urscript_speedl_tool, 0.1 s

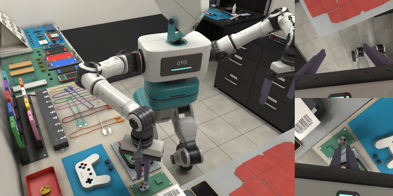R -15 714 544, 0 100 0, -96 0 27, 15. L 540 591 842, 0 100 0, -96 0 -29, 128. Base. Camera 766, 0 57 82, 100 0 0

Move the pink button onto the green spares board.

speedl(in_tool([-0.019, 0.005, -0.086, 0.00, 0.00, 0.00]), a=5) # right
rq_move(225) # right
speedl(in_tool([0.000, 0.000, 0.000, 0.00, 0.00, 0.00]), a=5) # left
rq_move(0) # left
set_base([0.000, 0.000, 0.00])
